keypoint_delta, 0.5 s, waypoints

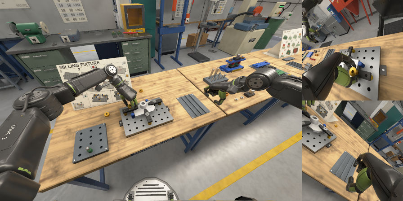R 323 405 393, 0 100 0, -43 0 90, 21, tips 16 21 106, 17 72 108, 6 44 74, -10 40 66, -21 39 60. L -129 478 412, 0 100 0, -88 0 47, 24, tips 16 -28 124, 24 -66 125, 6 -68 125, -10 -43 56, -22 -41 51. Base. Head -1 46. Camera 570, 0 72 69, 100 0 0

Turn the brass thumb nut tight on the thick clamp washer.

R500500500498500504502500496t500500501m500500500l500500500 L500499502521500502478500496t500487496i498507498m500506498r500500500l500500500 B500500500
